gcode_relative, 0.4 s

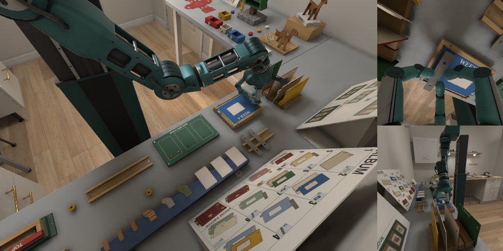R 114 541 55, 1 0 -100, 22 -98 0, 21, tips 0 -21 137, 15 9 135, -16 9 136. Base. Camera 507 119 607, -53 21 -82, 37 93 -1

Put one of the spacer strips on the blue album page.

G91 G1 X-0.6 Y0.4 Z-2.2 A-0.2 B0.5 C0.0 S17.7
